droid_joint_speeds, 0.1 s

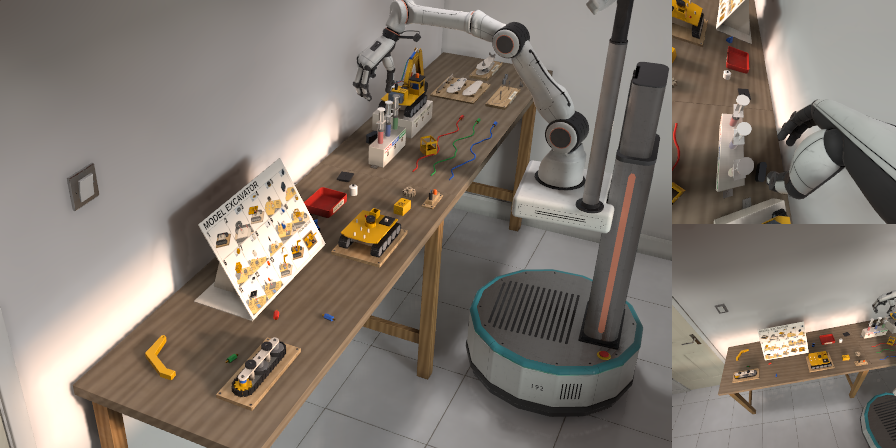R joints 13 34 58 3 87 -92, 744 -44 213, -7 -7 -100, 65 75 -10, 64, tips 21 24 176, 34 109 178, 9 109 177, -14 57 93, -30 56 84. Torso joints 426. Base. Camera -176 2707 1447, 31 -79 -53, -93 -36 0

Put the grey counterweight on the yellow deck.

[0.06, 0.52, -0.35, -0.02, 0.23, -0.74, 0.53, 0.000, 0.000, 0.000, 0.000, 0.000, 0.000, 0.000, 0.000, 0.000, 0.000, 0.000, 0.000, 0.000, 0.000, 0.000, 0.000, 0.000, 0.000, 0.00]
